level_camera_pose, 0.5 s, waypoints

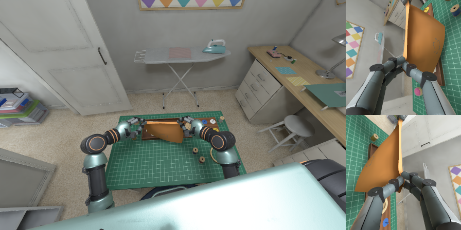R 42 507 334, -61 45 65, -2 -83 56, 0, tips 0 -7 146, 12 3 147, -12 3 148. L -156 507 329, 56 46 69, 1 83 -56, 0, tips 0 4 146, 12 -4 146, -12 -6 148. Base. Head -12 53. Camera 1587, 0 80 60, 100 0 0
R511627334439545565498417556000t500500500i500500500m500500500 L461627332556546569501583444000t500500500i500500500m500500500 B500500500 E500500

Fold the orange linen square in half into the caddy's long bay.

R511626333439546565498417556000t500509495i500493496m500491496 L461627332556545569502583444000t500481489i500512495m500517492 B508505521 E501500
